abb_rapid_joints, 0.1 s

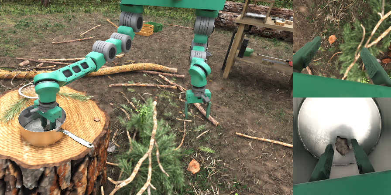R joints 31 51 25 17 134 109 -32, 562 -622 633, -6 -19 -98, -56 -81 19, 43. L joints -20 -11 80 38 125 127 145, 510 96 655, 14 12 -98, -11 -98 -14, 98. Torso joints 16. Camera 1242 -286 1252, -83 13 -55, 10 99 7
T_ROB_R: MoveAbsJ [30.5,50.6,25.1,16.8,133.7,109.0,-31.6], vmax, fine, tool0;
T_ROB_R: g_MoveTo 42.9;
T_ROB_L: MoveAbsJ [-19.6,-10.9,80.3,37.7,125.5,127.1,145.0], vmax, fine, tool0;
T_ROB_L: g_MoveTo 98.1;
Set_torso [15.7];

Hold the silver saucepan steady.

T_ROB_R: MoveAbsJ [30.5,50.4,25.3,16.8,133.7,109.1,-31.6], vmax, fine, tool0;
T_ROB_R: g_MoveTo 59.6;
T_ROB_L: MoveAbsJ [-20.0,-9.6,74.0,41.3,123.9,109.9,144.3], vmax, fine, tool0;
T_ROB_L: g_MoveTo 58.1;
